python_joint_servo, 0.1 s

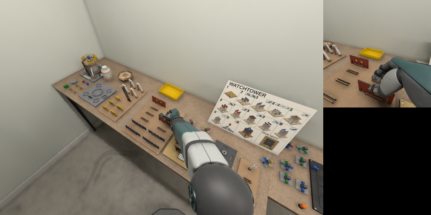R joints -95 48 88 -5 50, -33 718 81, -49 32 -81, 55 84 0, 14, tips 15 32 124, 24 61 125, 6 62 125. Torso joints 643. Base. Head 91 50. Camera -61 250 732, -1 64 -77, 100 1 0
arm.servo_j([-1.651, 0.834, 1.530, -0.086, 0.879])
arm.gripper.move(0.014)
arm.move_thumb(0.015, 0.032, 0.124)
arm.move_index(0.024, 0.061, 0.125)
arm.move_middle(0.006, 0.062, 0.125)
torso.move(0.643)
base.move(0.000, 0.000, 0.000)
head.move(1.581, 0.874)

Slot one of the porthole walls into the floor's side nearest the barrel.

arm.servo_j([-1.651, 0.872, 1.525, -0.120, 0.879])
head.move(1.579, 0.874)
